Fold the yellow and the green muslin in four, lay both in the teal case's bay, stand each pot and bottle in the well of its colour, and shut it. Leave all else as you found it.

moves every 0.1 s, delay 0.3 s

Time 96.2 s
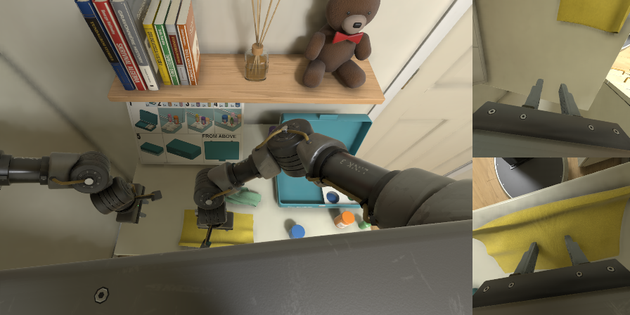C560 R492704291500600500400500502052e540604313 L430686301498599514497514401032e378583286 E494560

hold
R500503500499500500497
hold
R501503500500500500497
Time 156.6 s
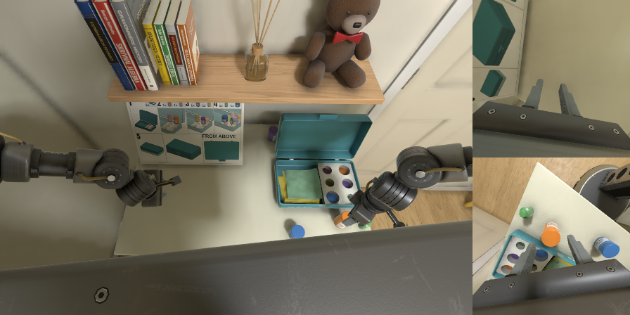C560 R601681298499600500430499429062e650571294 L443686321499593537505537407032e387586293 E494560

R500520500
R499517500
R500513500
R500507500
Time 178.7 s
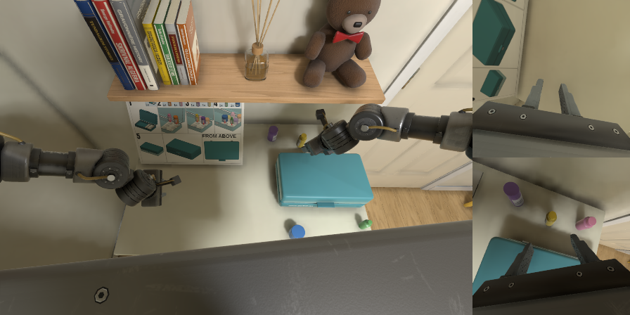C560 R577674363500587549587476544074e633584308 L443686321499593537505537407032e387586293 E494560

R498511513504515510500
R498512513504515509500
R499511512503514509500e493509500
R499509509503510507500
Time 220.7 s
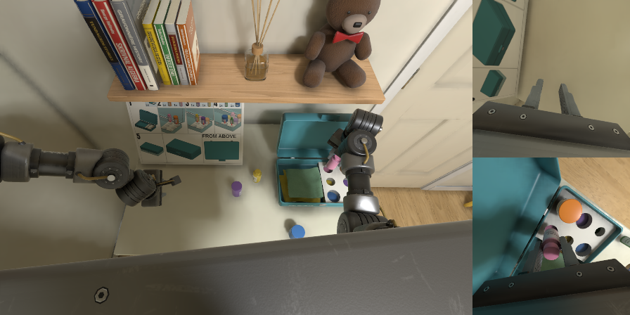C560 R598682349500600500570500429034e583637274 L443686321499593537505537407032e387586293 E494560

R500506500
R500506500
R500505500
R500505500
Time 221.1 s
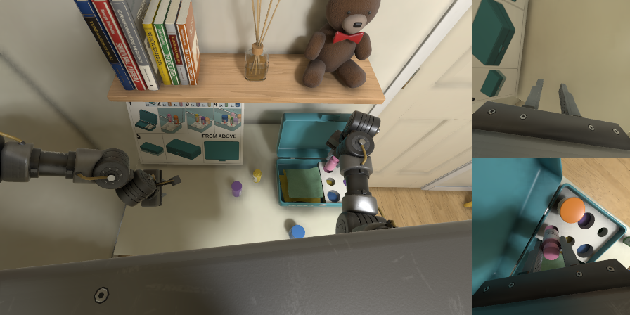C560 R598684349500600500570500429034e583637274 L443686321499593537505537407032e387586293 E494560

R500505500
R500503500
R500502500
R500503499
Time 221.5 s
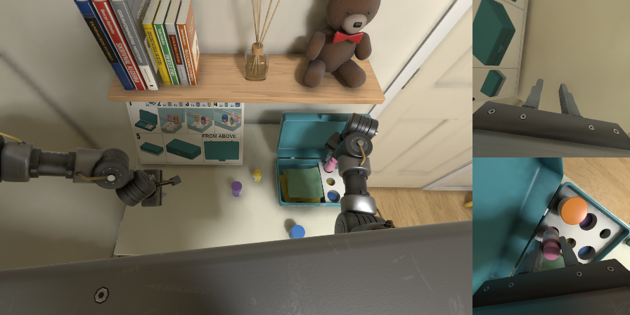C560 R598687349500600500570500429034e582638274 L443686321499593537505537407032e387586293 E494560

R500505500
R500505500
R500505500
R500505500
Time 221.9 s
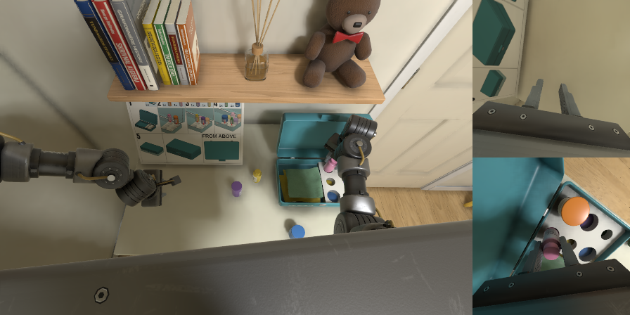C560 R597688349500600500570500429034e581638274 L443686321499593537505537407032e387586293 E494560

R500505500
R500505500
R500506500
R500506500
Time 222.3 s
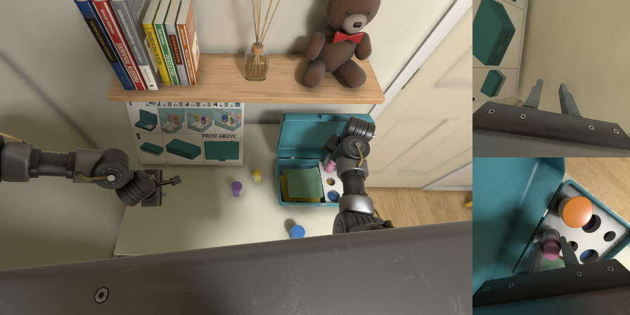C560 R597691349500600500570500429034e581638274 L443686321499593537505537407032e387586293 E494560

R500504500
R500502499
hold
hold
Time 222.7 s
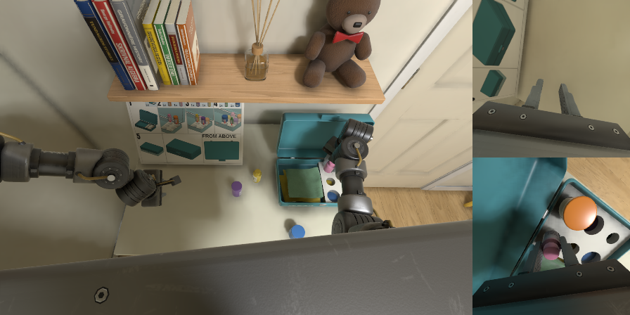C560 R598693349500600500570500429034e580638274 L443686321499593537505537407032e387586293 E494560

R500501500
R500501500500500500510
hold
hold
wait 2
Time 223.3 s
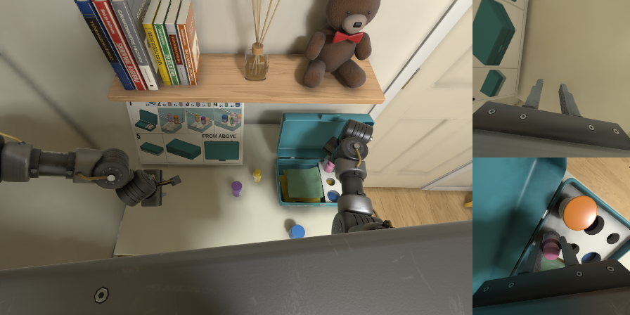C560 R598694349500600500570500429034e580638274 L443686321499593537505537407032e387586293 E494560

hold
R500486500502500500500
R498474499504501500500
R487469496505504500500
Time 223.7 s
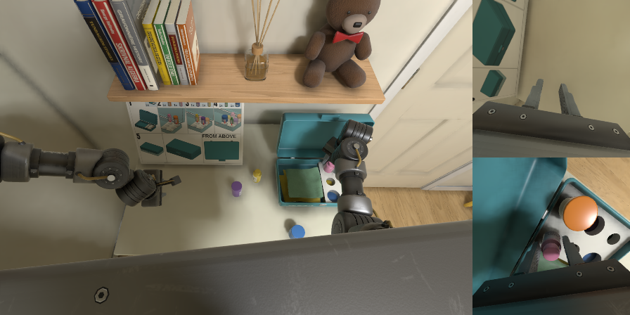C560 R598694349500600500570500429044e580638274 L443686321499593537505537407032e387586293 E494560

R473473493504509500500
R459483490501513501500
R450495487499516501500
R446501486499518501500
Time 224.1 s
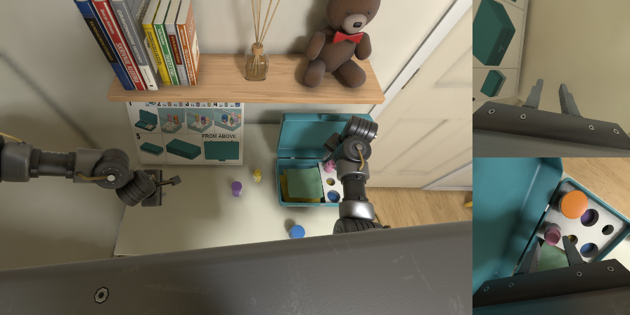C560 R594684348500600505567504426044e580639271 L443686321499593537505537407032e386586293 E494560

R446502486499518501500
R446501486499518502500
R446502486498518502500
R445502486498518501500
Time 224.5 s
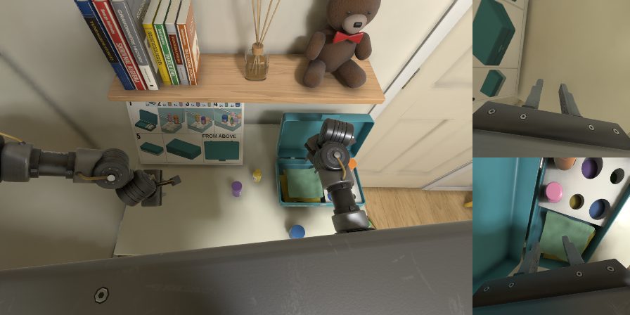C560 R573681342501600505548504412044e581640265 L443686321499593537505537407032e387586293 E494560

R445501487499518501500
R445501487499519501500
R446501486499519501500
R446501486499518501500
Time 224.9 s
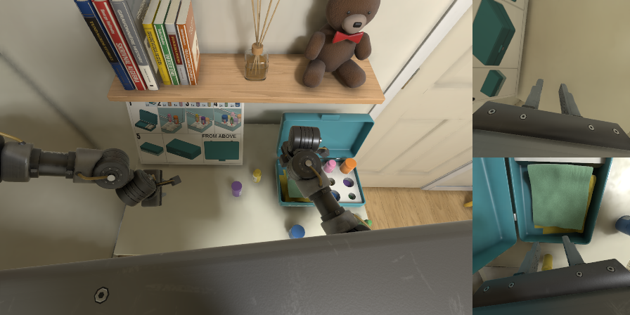C560 R550682336501600503523503403044e579640265 L443686321499593537505537407032e387586293 E494560

R446501487499518501500
R448501487499517501500
R452501488499516501500
R463500491499512501500
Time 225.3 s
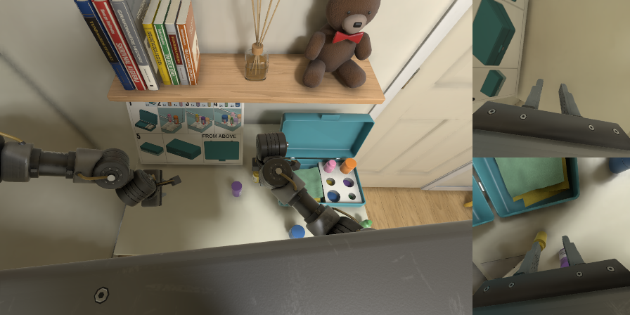C560 R528683330500600502496502400044e573640269 L443686321499593537505537407032e387586293 E494560

R475500494499508501500
R487500496
R496500499500502500500
R500500500
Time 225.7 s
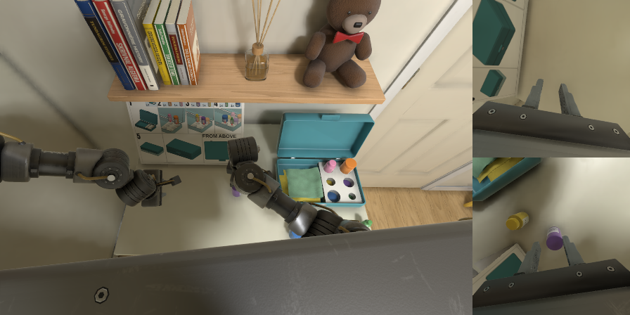C560 R509683325500600500475500403044e561638273 L443686321500593537505537407032e387586293 E494560

hold
R500501500500499500515
R500507501
R500512502
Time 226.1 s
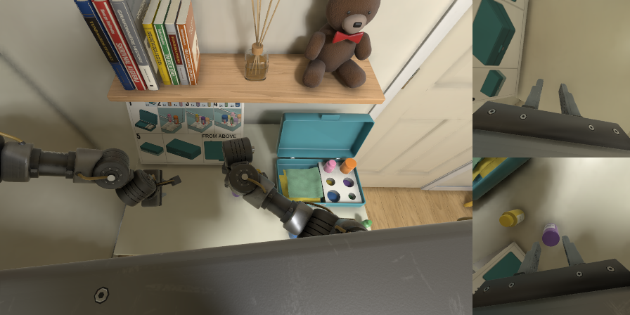C560 R508683324500600500473500404044e560637273 L443686321499593537505537407032e387586293 E494560

R500510501
R500505501
R500509501
R500516500
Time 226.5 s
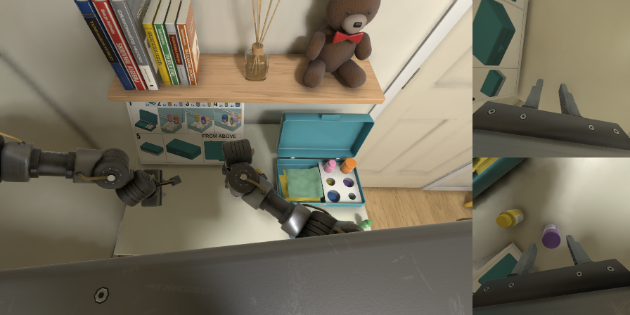C560 R508686325500600500474500404059e559638272 L443686321499593537505537407032e387586293 E494560

R500517499
R500513500
R500508500
hold
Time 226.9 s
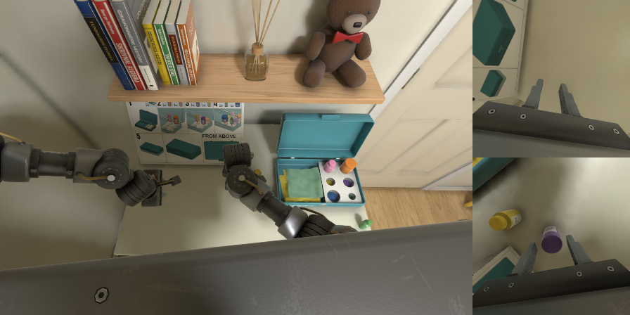C560 R508692325500600500474500404059e555638269 L443686321499593537505537407032e387586293 E494560

hold
hold
R500499500500500500473
hold
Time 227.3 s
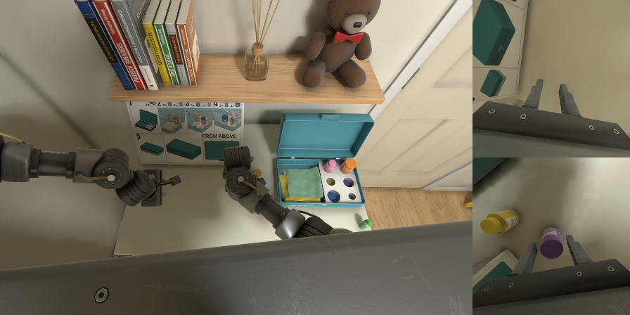C560 R507694325500600500474500403059e554638268 L443686321499593537505537407032e387586293 E494560

R500500500
hold
hold
hold
R500500500500501500492
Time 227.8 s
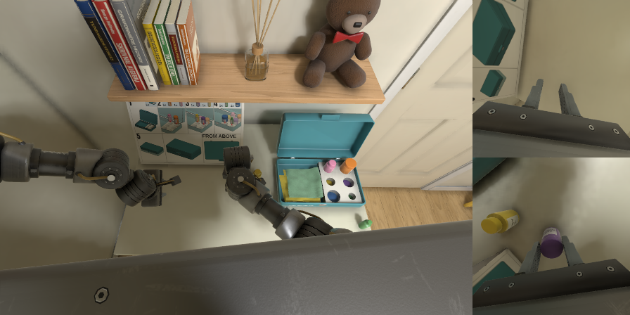C560 R507694325500600500474500403038e554638268 L443686321499593537505537407032e387586293 E494560

hold
hold
R501487499
R504474499501500501500
R513467497506501504500
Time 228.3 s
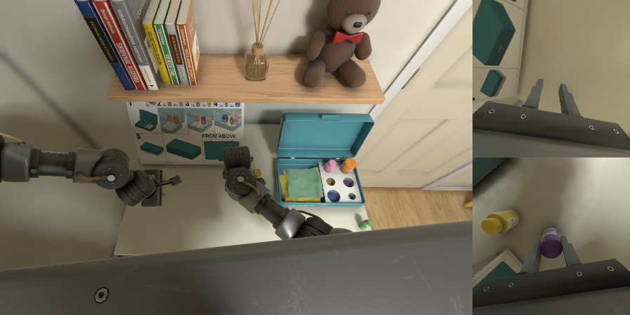C560 R507694325500600500473500404037e554638268 L443686321499593537505537407032e387586293 E494560

R524467494511503507500
R533470491514505509500
R539474491514506509500
R546481494511506506500
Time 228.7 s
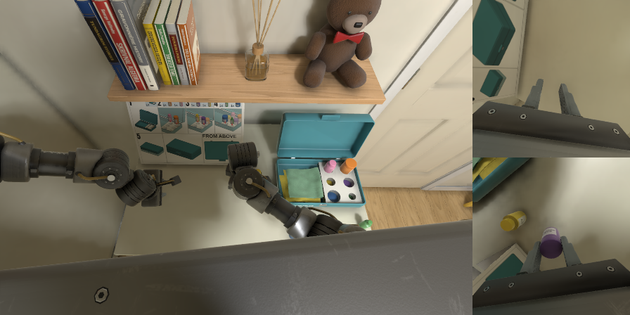C560 R511683324496600506472505404037e562639270 L443686320500593537505537407032e387586293 E494560

R552487498507507503500
R555494502504508500500
R556499504502508497500
R558501505500509496500
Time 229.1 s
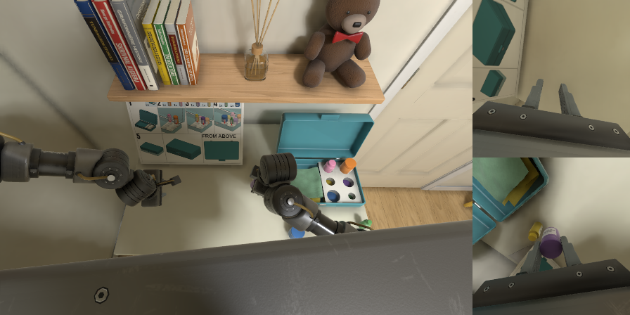C560 R531673322487596525461518410037e589640260 L443686321499593537505537407032e386586293 E494560

R558500504500509496500
R558500504500508496500
R557500504501508496500
R557501504501509496500
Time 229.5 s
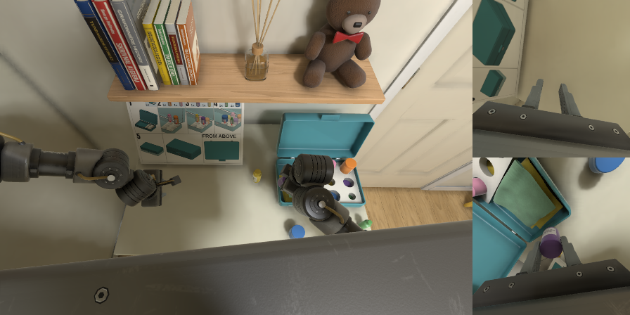C560 R555672324494596528451521415037e600639253 L443686321500593537505537407032e387586293 E494560

R557501504501509496500
R557502506499508497500
R556504507497508498500
R554509509492508500500
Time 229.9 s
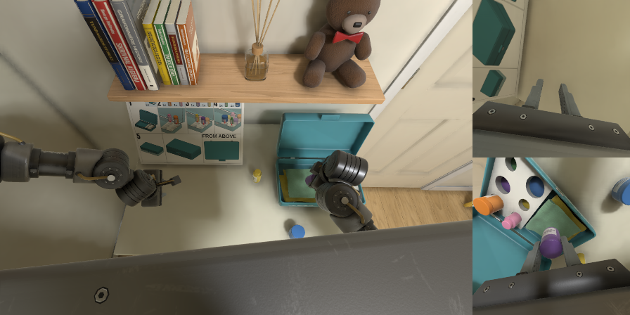C560 R579672326501596529442525422037e604638247 L443686321500593537505537407032e387586293 E494560

R550512512488507502500
R544514513485506503500
R538514512485506504500
R528510509488505503500
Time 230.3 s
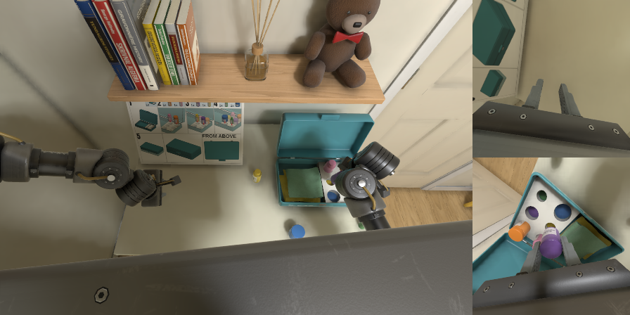C560 R599675330504598522435519426037e601639249 L443686321499593537505537407032e387586293 E494560

R518506506492503503500
R509502502
R503500500
R500500500500500499500
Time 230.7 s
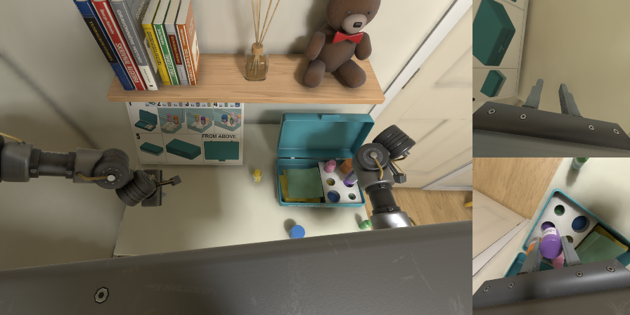C560 R614680334500600501429500430037e601636266 L443686320499593537505537407032e386586293 E494560

hold
hold
hold
R500502500
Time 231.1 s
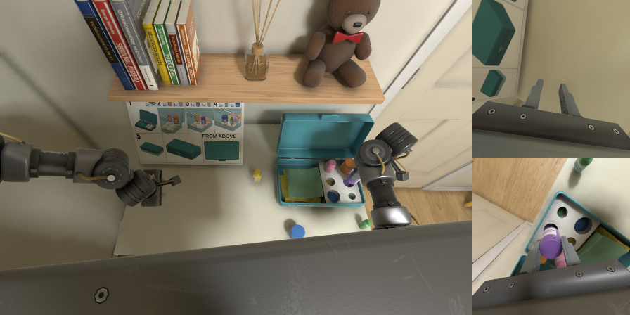C560 R615680335500600500429500430037e602636267 L443686321499593537505537407032e387586293 E494560

R501504500
R501505500
R500506500
R500506500
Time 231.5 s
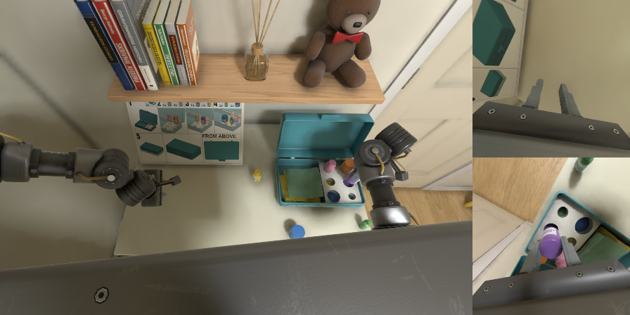C560 R615681335500600500429500430037e601636267 L443686321499593537505537407032e387586293 E494560

R500506500
R500505500
R500505500
R500505500
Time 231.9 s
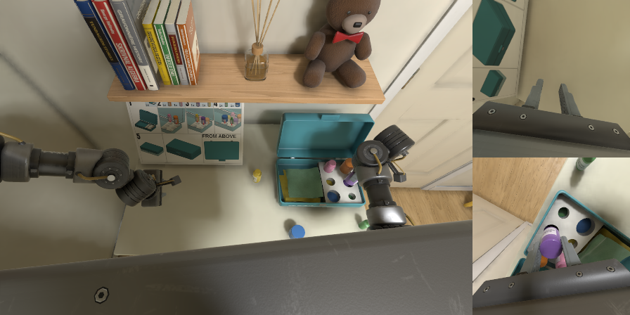C560 R615684335500600500429500430037e599636267 L443686321499593537505537407032e387586293 E494560

R499506500
hold
R500502500
R501502500
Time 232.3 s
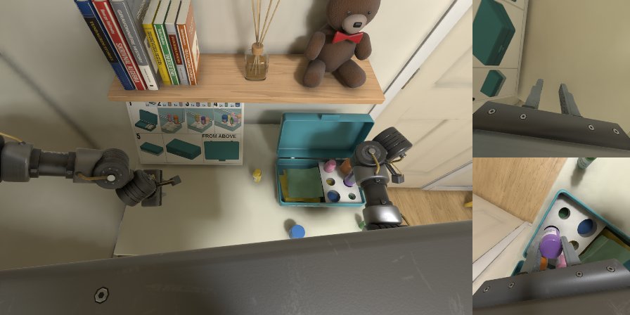C560 R615686335500600500429500430037e596637268 L443686321499593537505537407032e387586293 E494560

R500504500
R500505500
R500506499
R500506499
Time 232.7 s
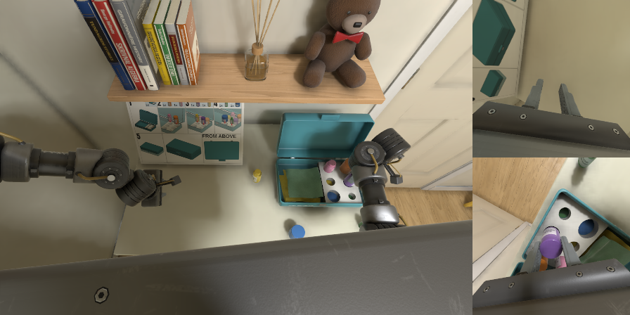C560 R615687335500600500429500430037e595637268 L443686321499593537505537407032e387586293 E494560

R500505500
R500505500
R499505500
R500505500
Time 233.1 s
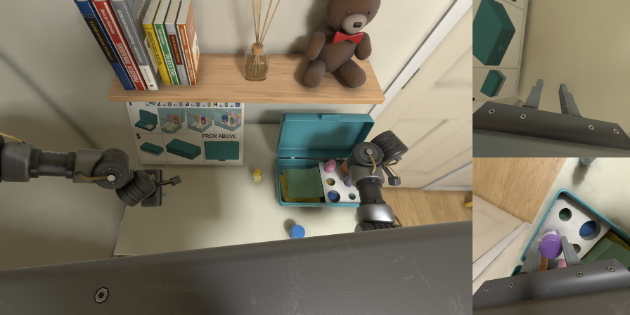C560 R615690335500600500429500430037e592638269 L443686321499593537505537407032e387586293 E494560

R500505500
R500503500
hold
R500501500
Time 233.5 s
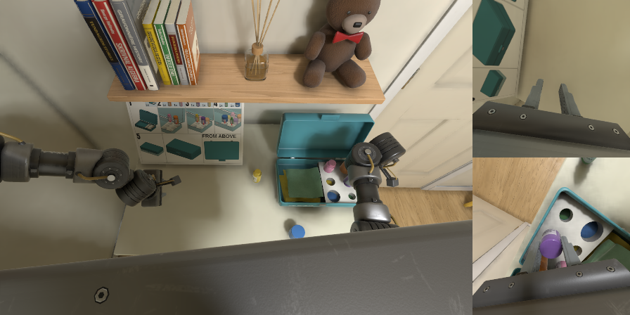C560 R615692335500600500429500430037e589638269 L443686321499593537505537407032e387586293 E494560

hold
R500501500500500500510
R500501500500500500509
hold
hold
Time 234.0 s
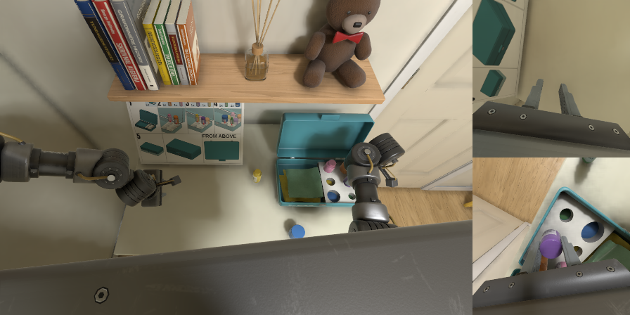C560 R615693335500600500429500430037e589638270 L443686321499593537505537407032e387586293 E494560

hold
hold
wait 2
R501487500
R499474500501500500500
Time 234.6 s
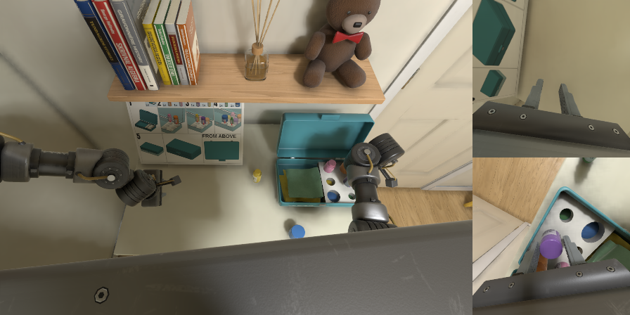C560 R615693335500600500429500430046e589638270 L443686321499593537505537407032e387586293 E494560

R493468497505499498500
R485469493510499496500
R477473491515498495500
R470479491516497495500
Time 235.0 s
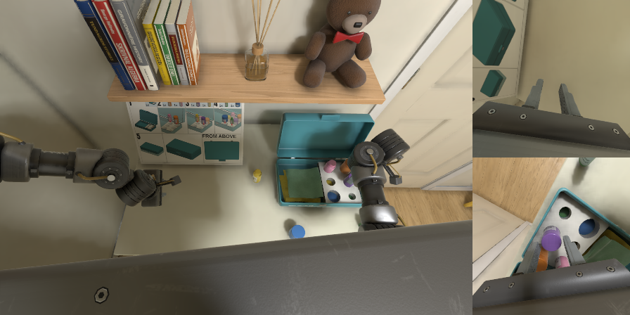C560 R614686335501600502429502430046e594637268 L443686321500593537505537407032e387586293 E494560

R459485494514496497500
R451489497510496499500
R446495501506495501500e504499496
R445498503502495503500
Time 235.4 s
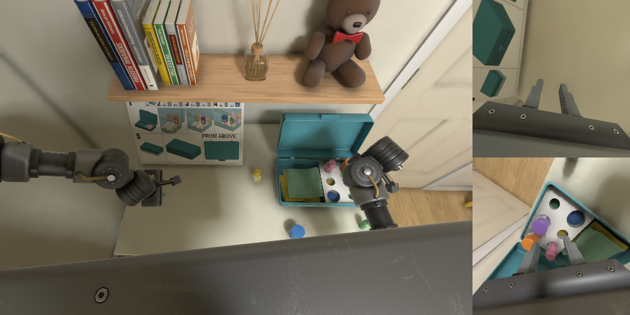C560 R602675332507597524433523429046e600639252 L443686321499593537505537407032e387586293 E494560

R444499504500495504500
R443499504500494505500
R443500504500494505500
R443500504500495505500
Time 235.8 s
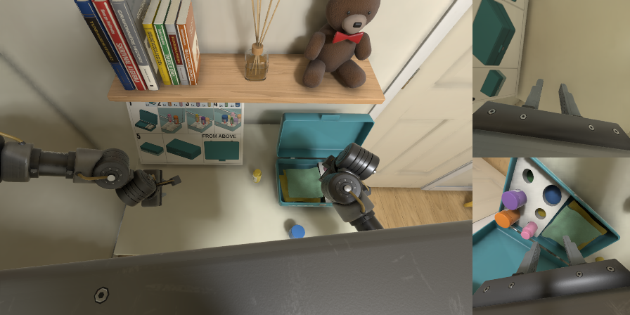C560 R581674331504595529437525427046e602638251 L443686321499593537505537407032e387586293 E494560

R445501505499495504500
R445503506497495503500
R448507509492495500500
R452511511488495498500
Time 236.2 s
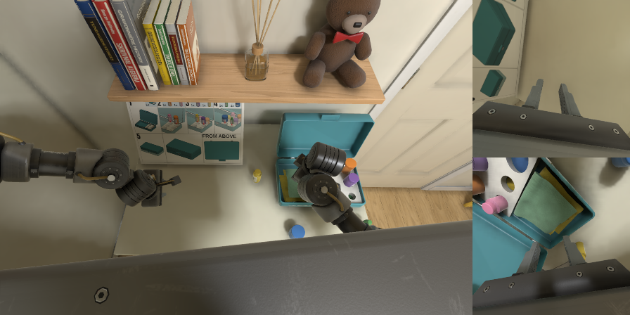C560 R558674332495596529441521422046e596639257 L443686321499593537505537407032e387586293 E494560

R458513513486496497500
R465513512485497496500
R475509509488498496500
R484506505492499498500
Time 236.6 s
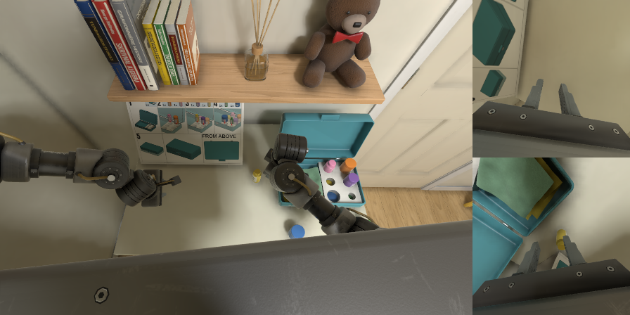C560 R534678337496599514447509416046e578638272 L443686321499593537505537407032e387586293 E494560

R493503502496499499500
hold
R500499500
hold
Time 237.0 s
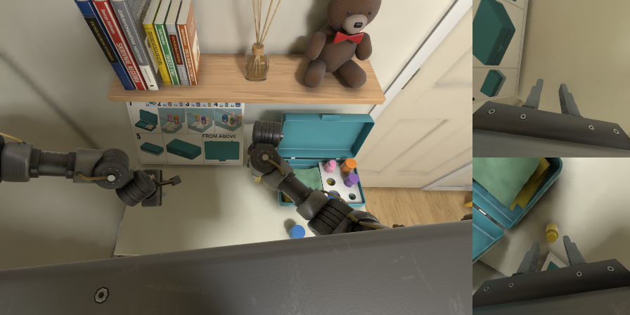C560 R527682339500600500449500414046e568636279 L443686321500593537505537407032e387586293 E494560

R500501500500500500506
R501509500
R501518500
R501523500
R500523500
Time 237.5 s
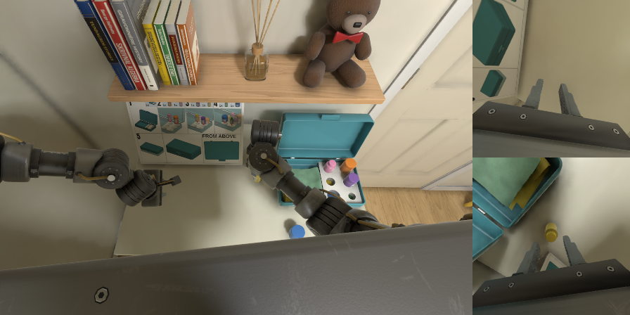C560 R527682339500600500450500414047e566636280 L443686321499593537505537407032e387586293 E494560

R500521499
R500518499
R501511500
hold
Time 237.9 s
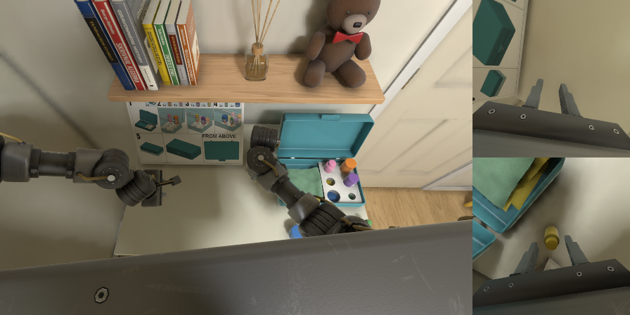C560 R527690339500600500450500414052e561637276 L443686321499593537505537407032e387586293 E494560

hold
R500499500
R500499500500500500473
hold
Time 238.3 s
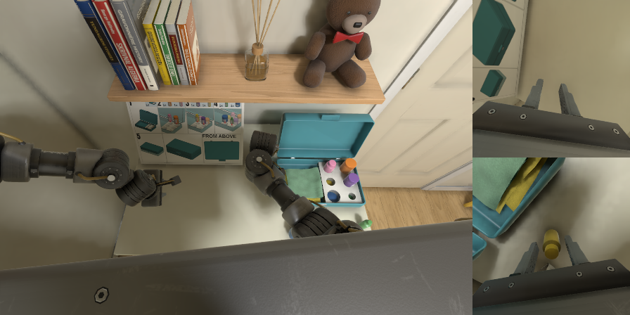C560 R527695339500600500450500414052e557637273 L443686321499593537505537407032e387586293 E494560

R500500500
hold
hold
hold
R500500499500500500493
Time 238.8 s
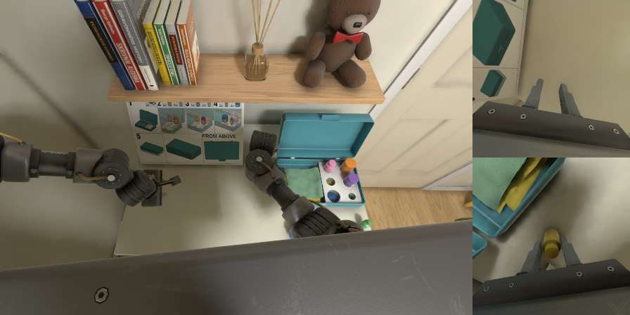C560 R527695339500600500450500414031e557637274 L443686321499593537505537407032e387586293 E494560

R500500499500500500504
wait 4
R501488501
R502476500502501501500
R509468497507501503500
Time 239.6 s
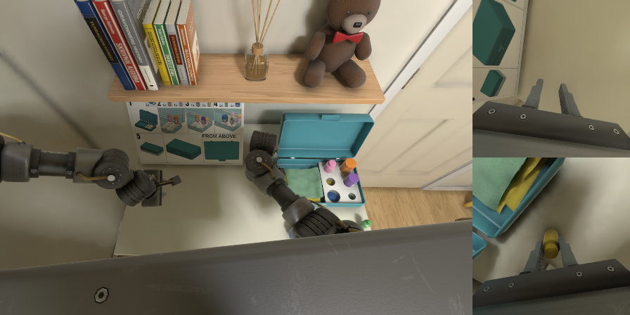C560 R527695339500600500450500414030e557637273 L443686321499593537505537407032e387586293 E494560

R516467491511500505500
R523469487515499505500
R529473486516500505500
R538480488513500503500
